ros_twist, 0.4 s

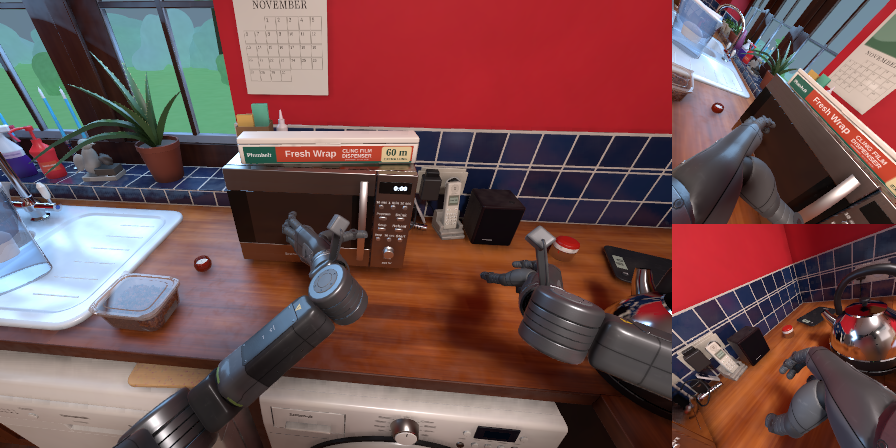R 487 -332 1098, 79 21 -57, 26 -97 0, 60, tips 15 9 125, 23 84 126, 6 84 126, -10 40 66, -21 39 60. L 593 13 1144, 90 -39 -18, -40 -92 0, 96, tips 15 36 107, 21 -130 107, 4 -129 109, -13 -128 106, -31 -121 88. Base. Head 0 34. Camera 80 -2 1495, 82 0 -57, 0 -100 0

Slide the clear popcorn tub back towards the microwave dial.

right_twist: {linear: {x: 0.000, y: 0.000, z: 0.000}, angular: {x: 0.00, y: 0.00, z: 0.00}}
right_gripper: {position: 0.060}
right_thumb: {thumb_x: 0.000, thumb_y: 0.000, thumb_z: 0.000}
right_index: {index_x: 0.000, index_y: 0.000, index_z: 0.000}
right_middle: {middle_x: 0.000, middle_y: 0.000, middle_z: 0.000}
right_ring: {ring_x: 0.000, ring_y: 0.000, ring_z: 0.000}
right_little: {little_x: 0.000, little_y: 0.000, little_z: 0.000}
left_twist: {linear: {x: -0.009, y: 0.093, z: -0.026}, angular: {x: 0.25, y: 0.13, z: -0.19}}
left_gripper: {position: 0.096}
left_thumb: {thumb_x: -0.001, thumb_y: -0.006, thumb_z: 0.005}
left_index: {index_x: 0.000, index_y: 0.006, index_z: 0.005}
left_middle: {middle_x: 0.001, middle_y: 0.003, middle_z: 0.006}
left_ring: {ring_x: -0.002, ring_y: 0.003, ring_z: 0.003}
left_little: {little_x: 0.000, little_y: -0.001, little_z: -0.001}
cmd_vel: {linear: {x: 0.000, y: 0.000}, angular: {z: 0.000}}
head: {pan: 0.00, tilt: 0.00}
